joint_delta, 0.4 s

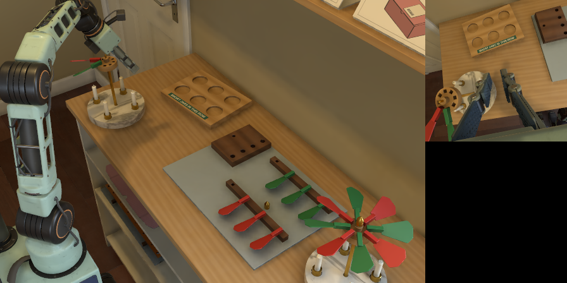R joints -38 8 13 88 -26 65 55, 453 335 1127, 50 3 -86, 4 -100 -1, 22. Torso joints 242. Base. Camera -91 -937 2019, 41 62 -67, 83 -56 -2

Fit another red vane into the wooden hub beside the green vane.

R592441446580571435356500 B500500500
